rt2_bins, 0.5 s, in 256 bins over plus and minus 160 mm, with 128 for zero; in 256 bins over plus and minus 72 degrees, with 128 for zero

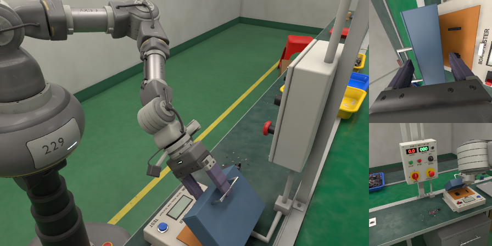R 568 110 156, 70 0 -71, -71 0 -70, 79. Camera 771 -321 661, -46 70 -55, 83 55 0

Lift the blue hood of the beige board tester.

0 179 128 162 128 124 129 38
